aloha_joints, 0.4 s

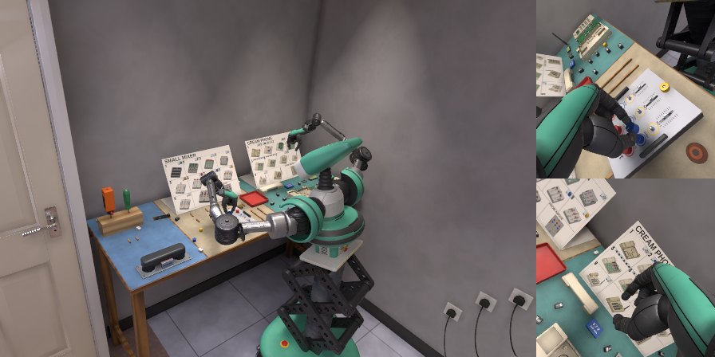R joints 146 78 -97 108 97 -86 22, 472 -331 291, 2 1 -100, 98 17 2, 13, tips 15 28 124, 15 67 126, 7 44 74, -10 40 66, -21 39 59. L joints 95 59 -74 96 123 -90 -71, 465 200 98, 0 1 -100, 35 94 1, 4, tips 15 -34 124, 16 -60 126, 7 -45 63, -10 -42 57, -22 -41 51. Torso joints 191. Base. Camera -560 1319 1065, 52 -72 -45, -78 -62 8
[1.654, 1.031, -1.287, 1.676, 2.145, -1.570, -1.233, 0.04, 0.015, -0.034, 0.124, 0.016, -0.060, 0.126, 0.007, -0.045, 0.063, -0.010, -0.042, 0.057, -0.022, -0.041, 0.051, 2.542, 1.368, -1.689, 1.883, 1.694, -1.505, 0.376, 0.13, 0.015, 0.028, 0.124, 0.015, 0.067, 0.126, 0.007, 0.044, 0.074, -0.010, 0.040, 0.066, -0.021, 0.039, 0.059, 0.191, 0.000, 0.000, 0.000]

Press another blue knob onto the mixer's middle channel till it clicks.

[1.640, 0.908, -1.308, 1.645, 2.119, -1.534, -1.236, 0.00, 0.017, -0.043, 0.122, 0.017, -0.052, 0.122, 0.007, -0.045, 0.063, -0.010, -0.042, 0.056, -0.021, -0.041, 0.052, 2.545, 1.368, -1.687, 1.883, 1.695, -1.508, 0.377, 0.13, 0.015, 0.028, 0.124, 0.015, 0.067, 0.126, 0.006, 0.043, 0.074, -0.010, 0.040, 0.066, -0.021, 0.039, 0.059, 0.190, 0.000, 0.000, 0.000]
